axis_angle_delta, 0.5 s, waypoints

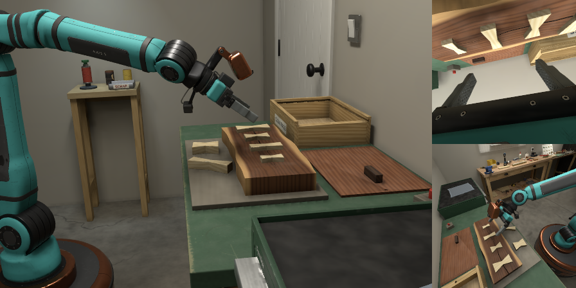R 771 50 154, 74 28 -62, -35 94 0, 110. Camera 987 -1041 411, -26 92 -29, 97 26 -4

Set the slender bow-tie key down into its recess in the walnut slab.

position: -5.0 -0.3 4.8; rotation: -0.89 0.45 0.03 0.1
